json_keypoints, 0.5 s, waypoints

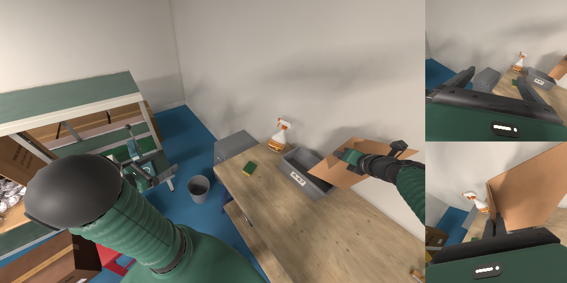R 722 -114 370, 71 32 -62, 25 -95 -20, 3. L 245 441 344, 97 5 -23, 6 -100 4, 110. Base. Camera 94 53 834, 54 45 -71, 64 -77 0
{"right": {"points": [636.5, -152.6, 444.9, 719.4, -103.3, 372.6, 725.1, -125.1, 367.9]}, "left": {"points": [128.7, 434.1, 372.0, 249.4, 375.7, 346.7, 241.1, 505.3, 341.5]}, "base": [0.0, 0.0, 0.000]}

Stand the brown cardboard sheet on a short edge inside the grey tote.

{"right": {"points": [645.8, -124.4, 400.4, 730.6, -69.1, 335.2, 739.8, -86.9, 335.2]}, "left": {"points": [128.9, 434.1, 372.0, 249.5, 375.6, 346.6, 241.2, 505.2, 341.5]}, "base": [0.0, 0.1, 0.000]}
